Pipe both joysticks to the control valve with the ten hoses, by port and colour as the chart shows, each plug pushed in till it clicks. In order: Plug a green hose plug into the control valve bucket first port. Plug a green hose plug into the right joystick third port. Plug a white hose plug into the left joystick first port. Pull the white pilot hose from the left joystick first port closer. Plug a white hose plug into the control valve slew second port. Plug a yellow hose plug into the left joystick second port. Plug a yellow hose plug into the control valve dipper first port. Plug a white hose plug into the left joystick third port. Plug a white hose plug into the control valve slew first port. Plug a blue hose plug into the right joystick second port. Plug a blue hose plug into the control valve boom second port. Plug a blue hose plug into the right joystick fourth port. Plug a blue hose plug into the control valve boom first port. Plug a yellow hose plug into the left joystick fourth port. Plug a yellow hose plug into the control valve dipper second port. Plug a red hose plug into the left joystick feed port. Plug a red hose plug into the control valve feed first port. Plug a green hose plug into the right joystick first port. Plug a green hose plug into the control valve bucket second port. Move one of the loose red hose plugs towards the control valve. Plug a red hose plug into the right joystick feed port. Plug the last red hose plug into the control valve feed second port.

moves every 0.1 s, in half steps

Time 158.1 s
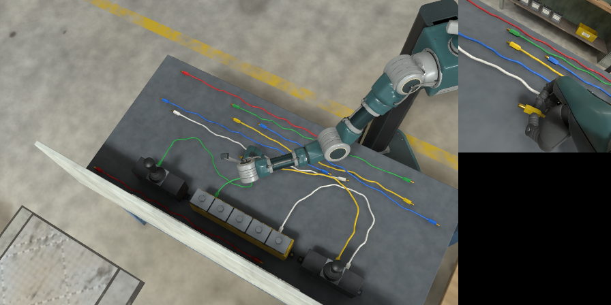C568 R480943419476597509543503590001t518535606i518558608m506544563r490541557l478541552e561885410

R506454500497480501500i505478484m500501499r500501499l500501499
R511442494497472501500
R515434485495468502500
R522438474495466502500
R528446464495466502500
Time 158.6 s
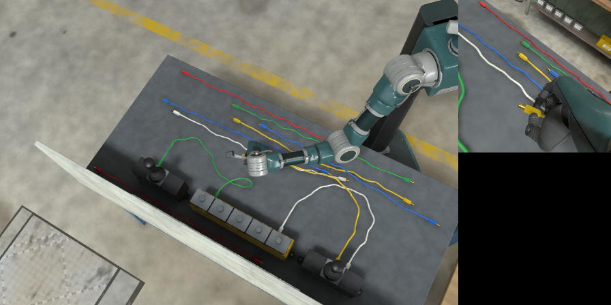C568 R482928416473596498519507598001t518535606i519558608m506545562r490542556l478542551e571892411

R535460454496466500500
R538472446496464500500
R539480445494464500500
R541486444494464500500
R541490444494466500500
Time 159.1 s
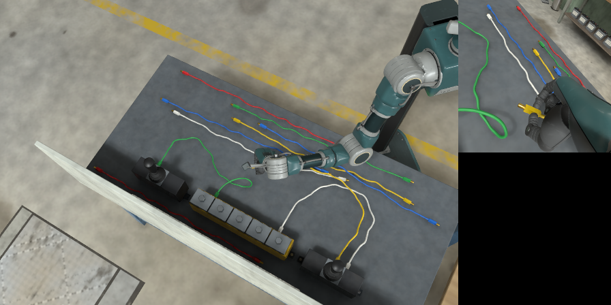C568 R492921401476596485486512598001t518535606i519558608m506545562r490542556l478542551e583897410

R542494442494466500500
R540498441494464498500e528512505
R540500441494464498500e527510507
R541500444494466498500e526508505
R541498444494466498500
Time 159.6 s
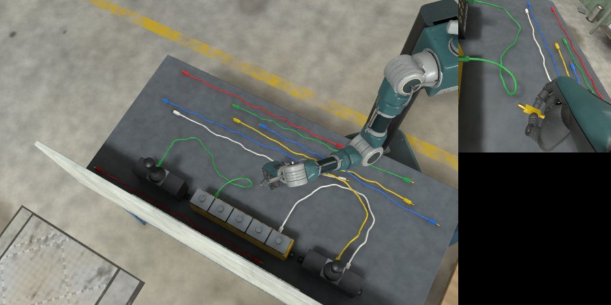C568 R502921386483595475459516590001t518535606i519558608m506545562r490542556l478542551e592900410

R539498443494464498500
R537500442494464498500
R531512442495466496500
R522524442495466496500
R508536451495464496500
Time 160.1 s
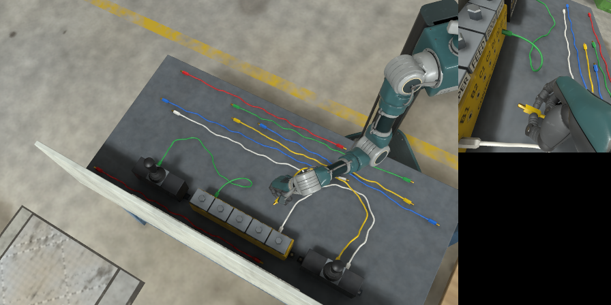C568 R512922370496594467433521571001t518535606i519558608m506545562r490542556l478542551e597901410

R497542462495464496500
R490536476497470497500
R492526488497476497500
R495512496
hold
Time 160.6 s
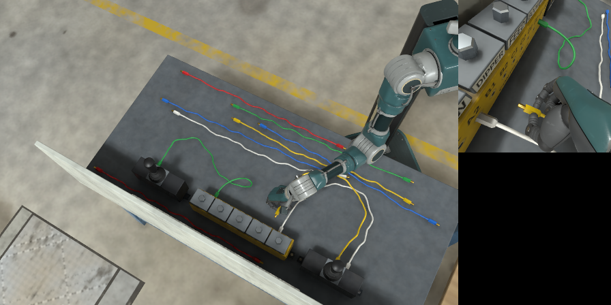C568 R512931362509593465417526550001t518535606i519558608m506545562r490542556l478542551e595901413

R502496501499500502500
hold
R501498503
hold
R496500494498500499500
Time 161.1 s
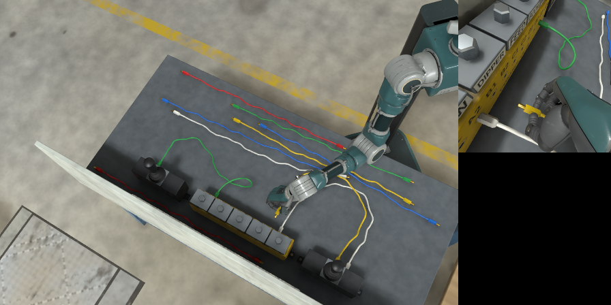C568 R512931361508593465417526550001t518535606i519558608m506545562r490542556l478542551e595901413

R489502480
R482502471
R482502466
R482500471
R488498477
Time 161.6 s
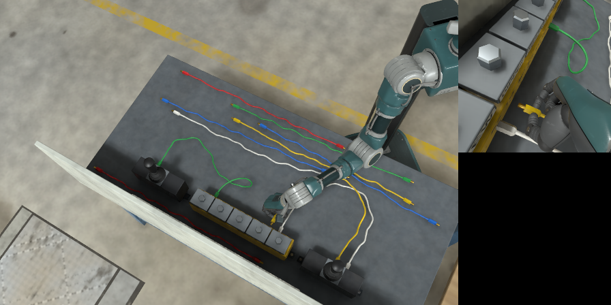C568 R507932354509593465417527549001t518535606i519558608m506545562r490542556l478542551e590898408

R491496485
R494498489t502522486i505478483r500501499
R495498491
R495498491
R498498495498500499500
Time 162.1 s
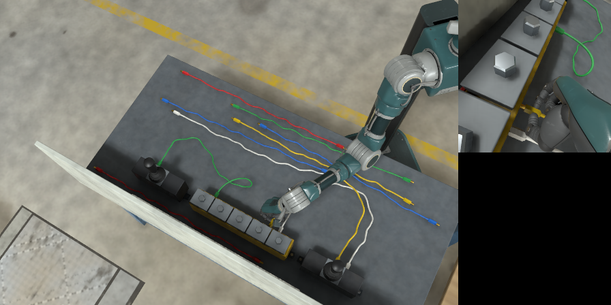C568 R505932350509593465417526549001t518535606i518558608m506545562r490543556l478542551e588896405

hold
R499498497
hold
hold
R498496495503504499500
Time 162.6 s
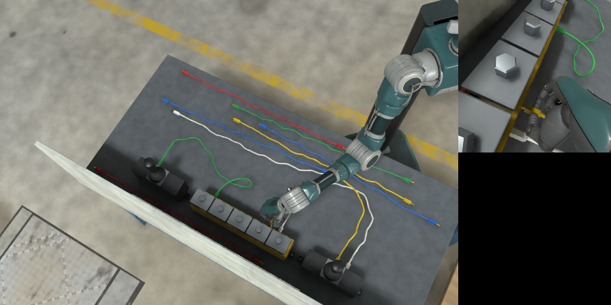C568 R505932350509593464417527549001t518535606i518558608m506545562r490543556l478542551e588896405

R496496490505510498500
R495496487505512498500
R495496487505512498500
R493496486506512496500
R494496484504512495500
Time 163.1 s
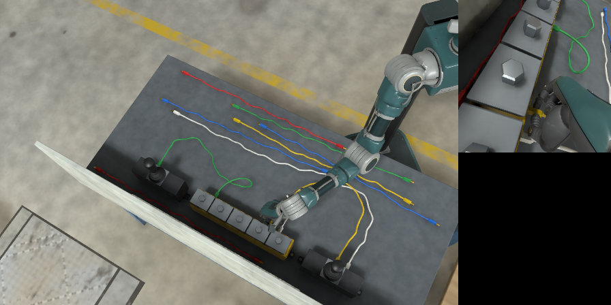C568 R504932348509595469424527560001t514536606i518558609m506545562r490543556l478542551e585893400

R495494485506508496500i506477481
R495494487506504496500
R496494490505502498500t509520487
hold
hold
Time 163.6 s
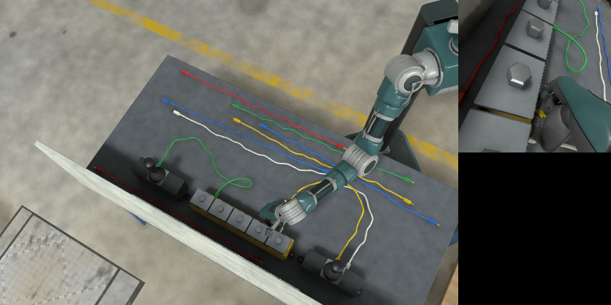C568 R504932347510596473427526563001t513536605i518558608m506545562r490543556l478542551e583890397

hold
hold
R502498501494492504500t505513494i503485490
R502498505489484506500t501502499i501497499e507520529
R505500509486480507500t500499500i500501500
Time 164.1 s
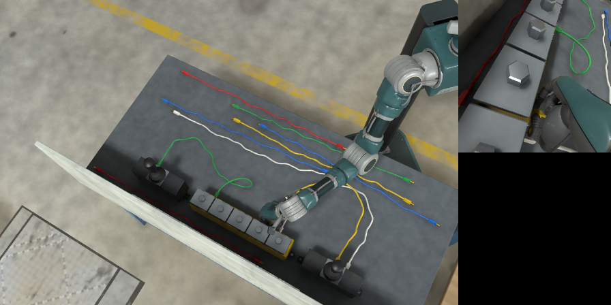C568 R504932347509594468422526557002t514535606i519558609m506545562r490543556l478542551e584892400

R506502511488482508500t499498500i499502500
R506502511491488505500t499497500i499502500
Rt499497500i499502500
R506498507t500492501i499508499m500499503r500498502l500499502
R508496508t502495501i499508499m500498507r500499503l500499503
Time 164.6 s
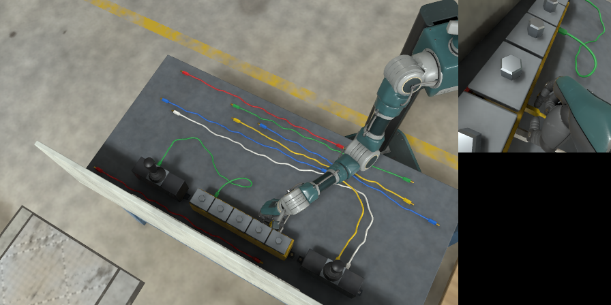C568 R505932349509593464417527549011t514529606i517565608m506544564r490542557l478541552e587896405

R509488510t503497500i500505499m500498508r500498507l501498506
R509478515t503500500i500501500m500499507l500499503
R515466521i500499500m500500505r500499503
R523456527r500500502l500500502
R532458533502490501500r500500502
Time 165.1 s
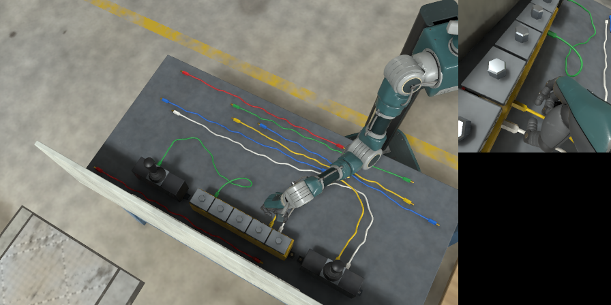C568 R509924354509593464417527549013t517527606i517567608m506543573r490540563l478540557e589897406

R537466535502480501500
R544478536503472503500r500500502l500500502
R545486537502466505500r500500502
R548494535502464505500m500500501
R550498536502464505500l501499501e520520565
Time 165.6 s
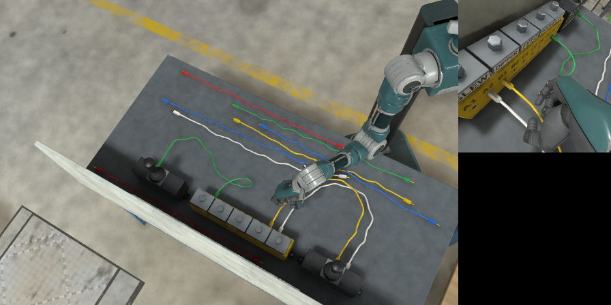C568 R520920363514594470406522524012t517528606i517567608m506543574r490540566l478540559e596903418

R550500536500462504500
R550500536500462504500
R550500536500464504500
R551500534500464504500
R549500534500464506500
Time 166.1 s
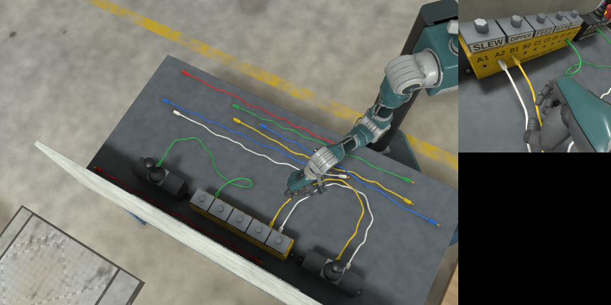C568 R532920372519595475402518495012t517528606i517567608m506543574r490540566l479539560e602907436

R548500535500462506500
R550500536498462504500e511498581
R550500536498464504500e492488601
R549500534498464506500e477478616
R551500534498464506500e470466622
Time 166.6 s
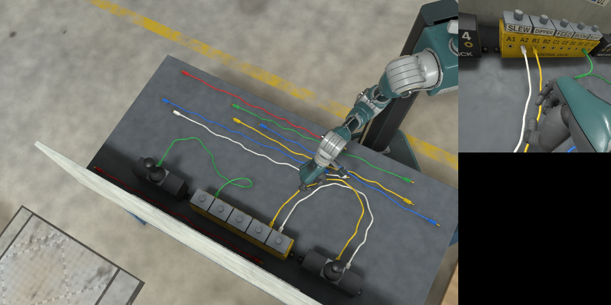C568 R546920382521596481410512459012t517528606i517567608m506543574r490540566l479539560e603905460

R551500534497462503500e467456620
R551502534497462503500e462444616
R551502533497464503500e460434611
R551502533497464503500e456424603
R551508533497464503500e462422590
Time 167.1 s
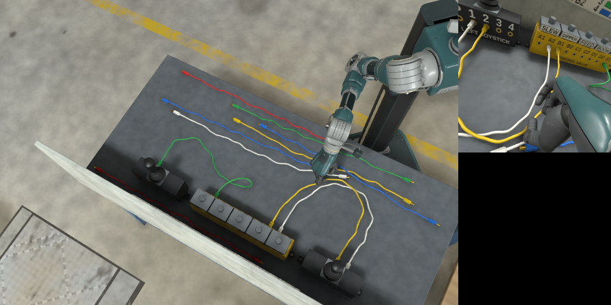C568 R558921391523596486426508434012t517528606i517567608m506543574r490540566l479539560e594889490

R548516531497462503500e480434574
R541528526495462502500e491448553
R533540520495464502500e486456539
R525552513495464502500e469460526
R515556506495464502500
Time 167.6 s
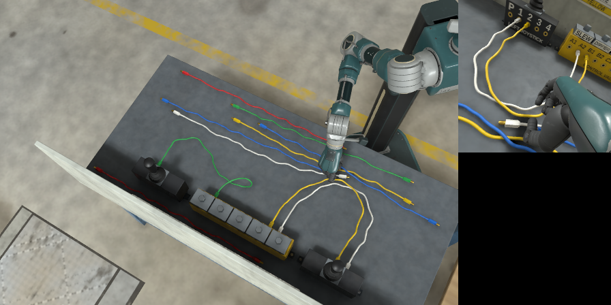C568 R568931398524596490455502411012t517528606i517567608m506543574r490540566l479539560e589875504

R508548501495468502500
R504534500497476503500
R503518499499486502500
hold
hold
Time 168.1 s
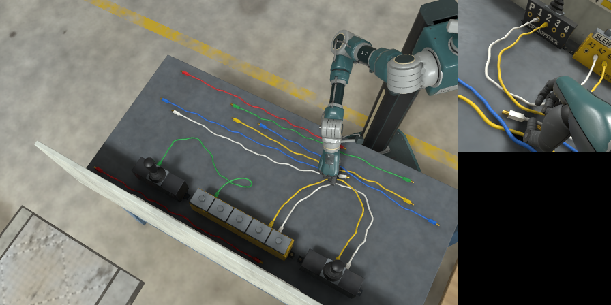C568 R568937398524597492469500405012t517528606i517567608m506543574r490540566l479539560e580871503

hold
hold
R503500499
R504502495
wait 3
R513500501500496500500t500501500i500499500
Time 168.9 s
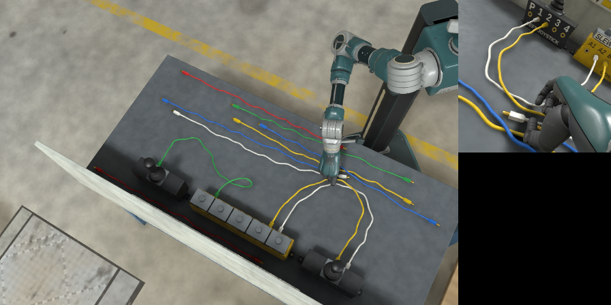C568 R568937398524597492469500405012t517528606i517567608m506543574r490540566l479539560e580871503

R524504504500490500500t501505498i501495498m500500498r500500498l500500499
R526510505500486500500t500502499i500498499m500501500r500500499l500500499
R523516503500484500500t501505498i501495498m500500498r500500498l500500498
R515522500500486500500t500498501i500501501m500500501r500500501l500500501
R510522502500490500500
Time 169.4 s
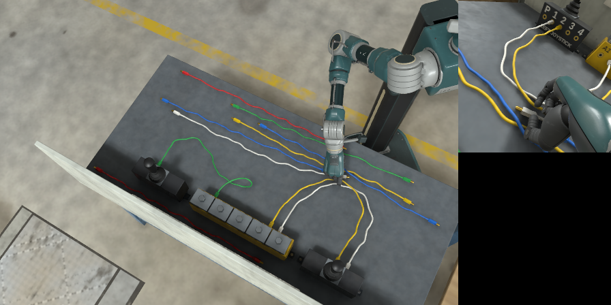C568 R573940399525597495480500402006t518532605i518563606m507543573r490540565l479539558e576869503

R507514509500494500500
R507506518
R508500523
R507500525
R507500525
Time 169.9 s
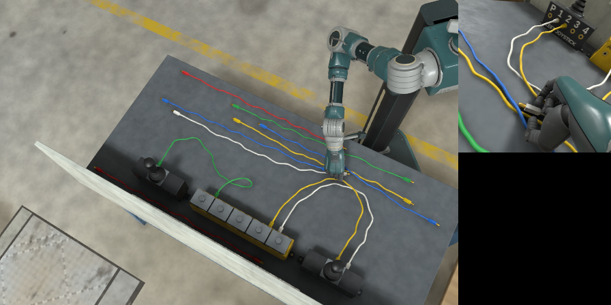C568 R575942404525597495482500402010t517529606i518565608m506543574r490540566l479539560e576865505

R507502525
R507500525
R507500525
R508500523e512486514
R506500522i499500500e519492512
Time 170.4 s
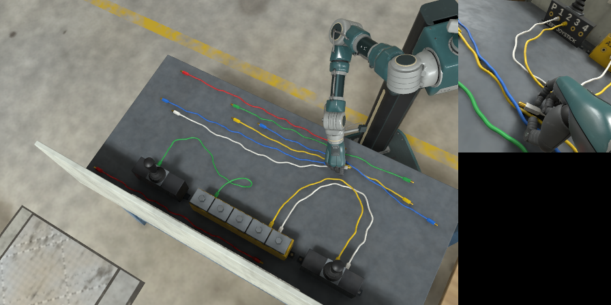C568 R576942411525597495482500402010t517529606i518565608m506543574r490540566l479539560e578860510

R505500513e512496507
Re502500501
R500500489
R498500480
R497500475
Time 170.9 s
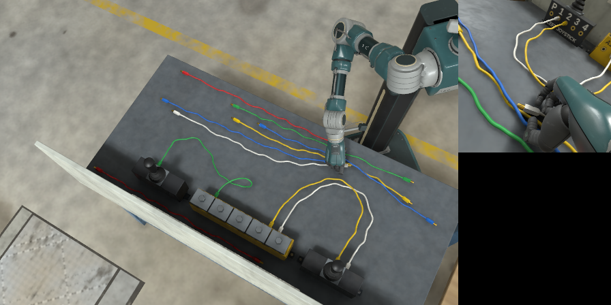C568 R576942411526597495482500402010t517529606i517565608m506543574r490540566l479539560e580861510

R497500475
R497500475
R497500477
R499502487
R502504496
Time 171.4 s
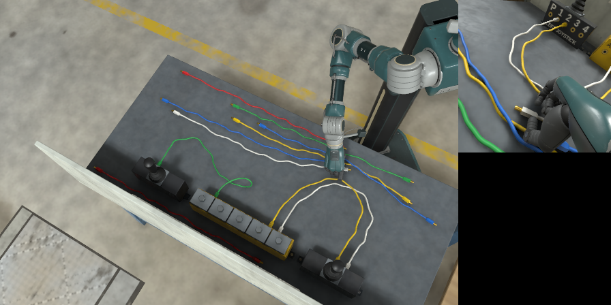C568 R575942405526597495482500402011t517529606i517565608m506543574r490540566l479539560e578866506

hold
hold
R503502499
hold
hold
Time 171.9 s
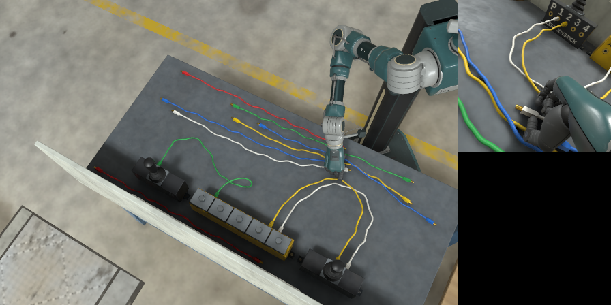C568 R575943406525597495482500402011t517529606i517565608m506543574r490540566l479539560e578866506

R504502500
R504506500
R504508500
R503500499
hold
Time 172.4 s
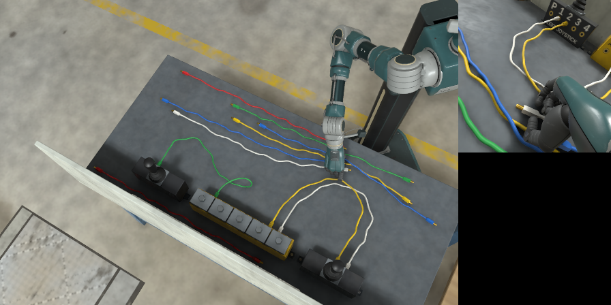C568 R575943406526597495482500402010t517529606i517565608m506543574r490540566l479539560e578866506

Rt500500501
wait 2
Rt501500501
Ri500499500
Rt501505500i501495500
Rt500505500
R503502499503500499500i501495500
R503502499505500498500i500495500
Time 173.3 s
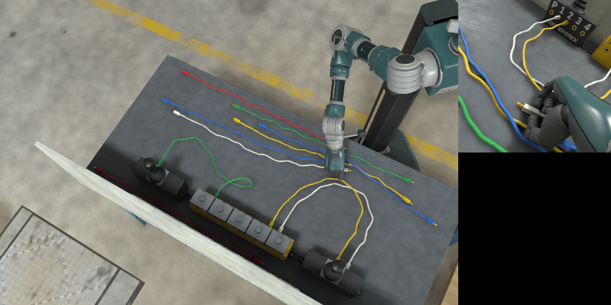C568 R575943406526596497482501402004t518533607i518560608m506543574r490540566l479539560e578866506

R502500496504500500500i500495500
Rt500502498i500496498
Rt500504497i501496497m500500499r500500499l500500499
Ri501496498m500500498r500500498l500500498
hold
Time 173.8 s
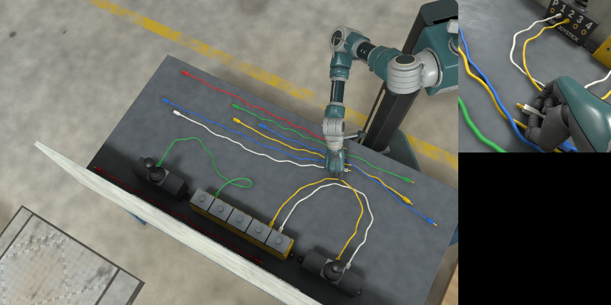C568 R575943406526596498482503402002t517534606i519557607m507543573r490540565l478539558e578867506

Ri501496499m500500498r500500498
Rt501504498i501495498l501500499
Rt501505498i501494498m500500498r500501498
hold
R503502499t500507497i501493497l500501499
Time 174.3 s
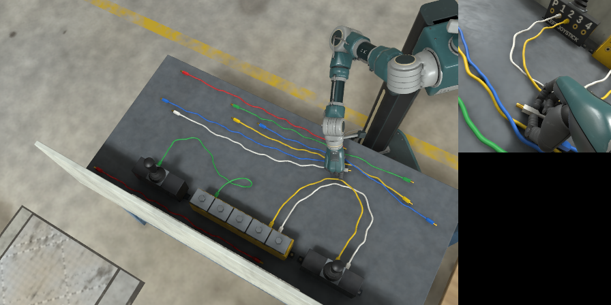C568 R575943406526596498482503402002t518534606i519557608m507543570r490541562l479539557e578867506

hold
Rt500508496i501492496m500500499l500501499
hold
Rt501509495i501491495r500500499l500500499
hold
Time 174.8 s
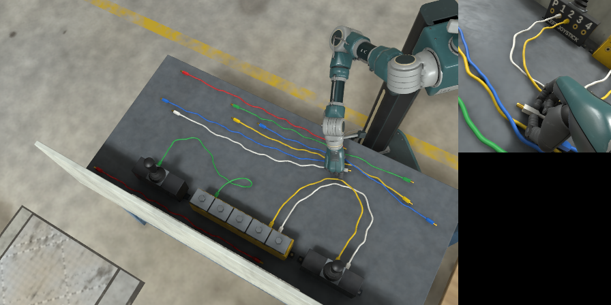C568 R575943406526596498482503402001t518534606i518557608m507543569r490541562l479540556e578867506

Rt501511495i502490495m500501499
hold
Rt501512494i502489494m500500499r499500499l500500499
hold
Rt501513493i502488493m500500499
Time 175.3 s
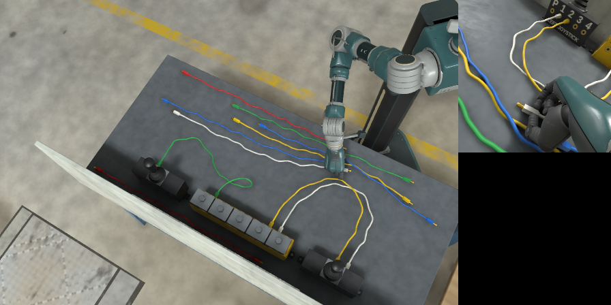C568 R575943406526596498482503402001t518534606i518557608m507544568r490541560l478540555e578867506

hold
R503496499t501514492i502487492m500500499r500501499
R503488499
R502474496503508499500t502515491i500486491m500500499l501500499
R502460494505518498500t502516491i500485491r500500499
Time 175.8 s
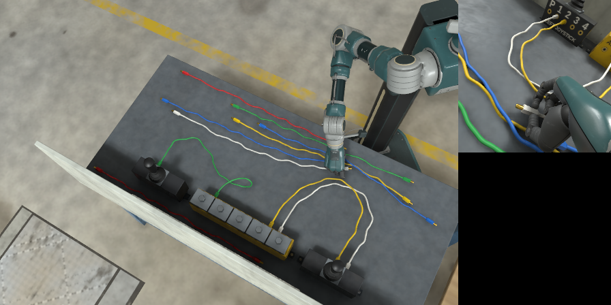C568 R575940406527596498478504402001t517534606i521557608m507544567r490542560l479540554e579866507

R503450488507526499500i500486491m500501498r500501498l500501498
R499446482510532498500t502514492i501487492m500501497r500501498l500501498
R496448472510536498500r500501498
R495452465510538498500t502516491i502485490m500500498r500501498l500501499
R493462456509538495500t502518489i501482488l500501499
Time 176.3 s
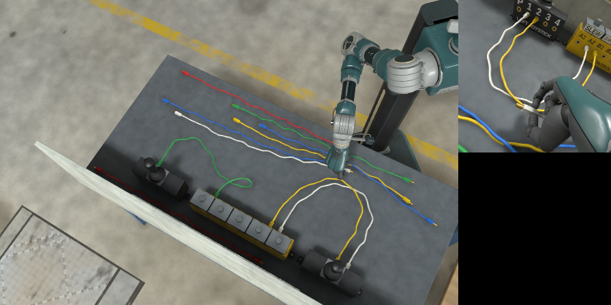C568 R574926399529596497450513414001t518534606i520557608m507545563r490543557l478542552e589876504

R493472449509536495500t502519488i501482487e492562438
R493478445509536495500t503519488e461548434
R492482442509536493500t503520487i504481486e439532433
R493486440508536492500e430524429
R493490440507536494500t503519488e445528425
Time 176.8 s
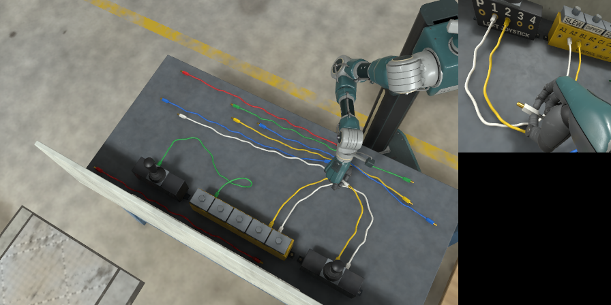C568 R572922384534594494426523436001t518534606i518557608m507545563r490543556l478542551e580887487

R494492443507538494500t502515491i503485490m500501499r500500499l500500499e472538417
R494494443506538492500t501511494i502489493
R494496443504536491500
R493498440504536491500
R492498442504536491500
